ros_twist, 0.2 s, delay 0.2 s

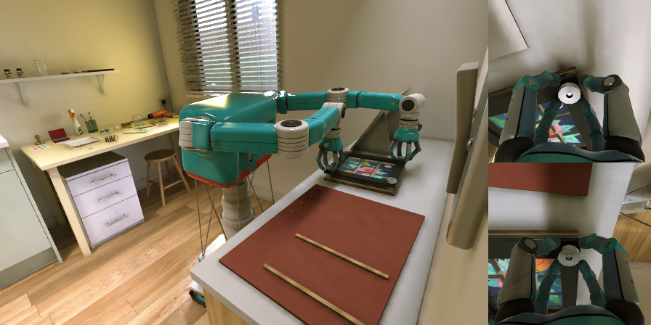R 417 70 59, 0 1 -100, -62 78 1, 38, tips 0 -26 123, 25 0 123, 0 25 123, -25 0 123. L 653 257 59, 0 0 -100, 94 34 0, 37, tips 0 25 123, 26 0 123, 0 -25 123, -25 0 123. Base. Camera 626 -843 472, -51 77 -38, 85 52 -8

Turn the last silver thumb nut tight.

right_twist: {linear: {x: -0.001, y: -0.002, z: 0.000}, angular: {x: 0.00, y: 0.00, z: 2.15}}
right_gripper: {position: 0.038}
right_thumb: {thumb_x: 0.000, thumb_y: 0.000, thumb_z: 0.000}
right_index: {index_x: 0.000, index_y: 0.000, index_z: 0.000}
right_middle: {middle_x: 0.000, middle_y: 0.000, middle_z: 0.000}
right_ring: {ring_x: 0.000, ring_y: 0.000, ring_z: 0.000}
left_twist: {linear: {x: 0.000, y: 0.002, z: 0.001}, angular: {x: 0.00, y: -0.01, z: 2.19}}
left_gripper: {position: 0.037}
left_thumb: {thumb_x: 0.000, thumb_y: 0.000, thumb_z: 0.000}
left_index: {index_x: 0.000, index_y: 0.000, index_z: 0.000}
left_middle: {middle_x: 0.000, middle_y: 0.000, middle_z: 0.000}
left_ring: {ring_x: 0.000, ring_y: 0.000, ring_z: 0.000}
cmd_vel: {linear: {x: 0.000, y: 0.000}, angular: {z: 0.00}}
